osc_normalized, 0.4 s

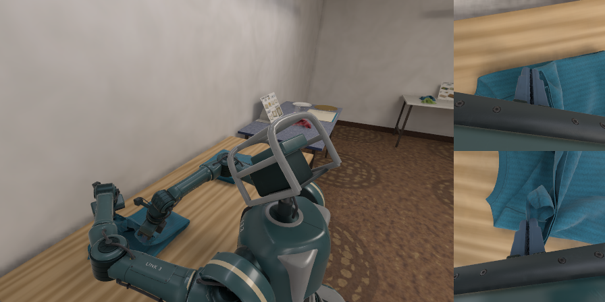R 490 146 869, 41 19 -89, 41 -91 0, 3. L 712 154 871, 48 -17 -86, -34 -94 0, 2. Base. Camera -116 482 1530, 52 -74 -43, -82 -58 1

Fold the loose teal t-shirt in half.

[-0.026, 0.168, -0.145, 0.000, 0.000, 0.000, 0.97, 0.010, 0.171, -0.142, 0.000, 0.000, 0.000, 0.95, 0.000, 0.000, 0.000]
